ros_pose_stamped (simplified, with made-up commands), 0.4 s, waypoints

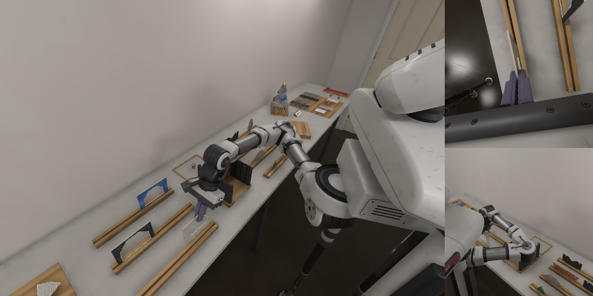R 613 45 146, 16 35 -92, 91 -42 0, 2. Base. Camera 444 440 753, 19 -78 -60, -96 -26 3
pose: {position: {x: 0.6132, y: 0.0446, z: 0.1459}, orientation: {x: -0.827, y: -0.527, z: -0.165, w: 0.106}}
gripper: {position: 0.0020}
base: {forward: 0.0000, left: 0.0000, turn_left: 0.000}

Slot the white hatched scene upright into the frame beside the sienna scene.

pose: {position: {x: 0.6054, y: -0.0239, z: 0.2168}, orientation: {x: -0.825, y: -0.525, z: -0.173, w: 0.112}}
gripper: {position: 0.0000}
base: {forward: -0.0001, left: 0.0000, turn_left: 0.000}
